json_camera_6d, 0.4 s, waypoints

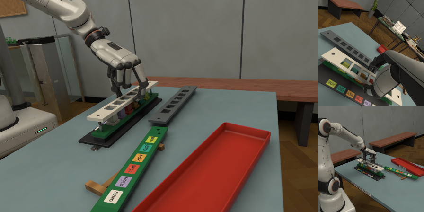R -102 -38 775, 9 92 37, 91 8 -41, 51, tips 22 29 176, 34 101 178, 9 101 178, -15 61 79, -31 60 72. Base. Camera 1182, -9 -92 -37
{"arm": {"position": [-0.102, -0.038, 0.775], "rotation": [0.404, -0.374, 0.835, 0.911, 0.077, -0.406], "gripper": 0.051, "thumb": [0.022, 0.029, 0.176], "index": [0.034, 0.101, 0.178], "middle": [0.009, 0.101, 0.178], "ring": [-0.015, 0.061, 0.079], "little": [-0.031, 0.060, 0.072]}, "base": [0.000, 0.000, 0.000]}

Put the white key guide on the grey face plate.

{"arm": {"position": [-0.098, -0.046, 0.775], "rotation": [0.403, -0.374, 0.835, 0.911, 0.077, -0.405], "gripper": 0.036, "thumb": [0.022, 0.040, 0.174], "index": [0.033, 0.095, 0.177], "middle": [0.009, 0.097, 0.176], "ring": [-0.015, 0.062, 0.079], "little": [-0.031, 0.059, 0.072]}, "base": [0.000, 0.000, 0.000]}
